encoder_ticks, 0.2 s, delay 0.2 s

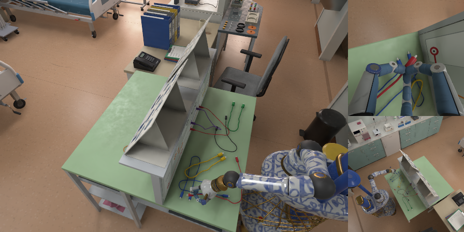R joints 94 -58 110 99 77 33 33, 567 351 88, 58 15 -80, 60 -74 31, 1, tips 0 -9 132, 7 3 128, -6 6 133. Torso joints 468. Base. Camera 527 788 1185, 21 -62 -75, -95 -32 0
3115,1384,3302,3180,2919,2426,2418,1,0,-9,132,7,3,128,-6,6,133,468,0,0,2048

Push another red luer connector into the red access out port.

3148,1239,3217,3046,2826,2497,2753,0,0,1,126,0,0,124,7,-4,122,468,0,0,2048
